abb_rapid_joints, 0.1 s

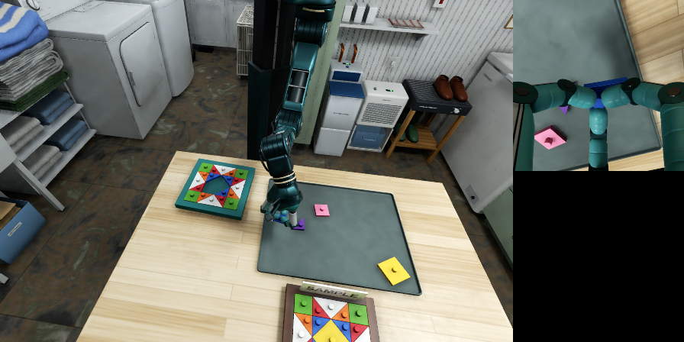R joints 46 45 75 27 -88 142, 509 -366 65, 0 0 -100, -100 2 0, 8, tips 0 -12 136, 11 6 136, -12 7 136. Torso joints 603. Base. Camera 835 -667 732, -58 36 -73, 50 87 4
MoveAbsJ [45.5,44.6,74.6,26.9,-88.3,142.1], vmax, fine, tool0;
g_MoveTo 8.4;
Set_thumb [0.0,-11.6,135.9];
Set_index [10.8,6.2,136.0];
Set_middle [-11.6,6.7,135.9];
Set_torso [602.7];
Set_base [0.0,0.0,0.0];

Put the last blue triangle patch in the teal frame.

MoveAbsJ [46.4,45.3,75.5,32.1,-94.5,134.9], vmax, fine, tool0;
g_MoveTo 0.0;
Set_thumb [0.0,0.6,125.7];
Set_index [-5.9,-3.6,120.7];
Set_middle [5.6,-3.1,120.6];
Set_base [-0.2,0.0,0.0];
